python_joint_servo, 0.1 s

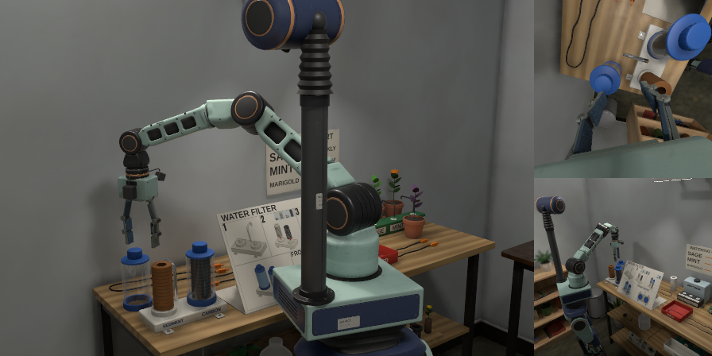R joints -24 54 35 63 -30 72 -81, 500 419 221, 0 -1 -100, -67 -74 1, 75. Torso joints 440. Base. Camera -1157 584 777, 93 -30 -23, -31 -95 -1
arm.servo_j([-0.424, 0.934, 0.611, 1.108, -0.516, 1.249, -1.409])
arm.gripper.move(0.075)
torso.move(0.440)
base.move(0.000, 0.000, 0.000)

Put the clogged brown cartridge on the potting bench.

arm.servo_j([-0.373, 0.799, 0.630, 1.381, -0.494, 1.126, -1.336])
arm.gripper.move(0.079)
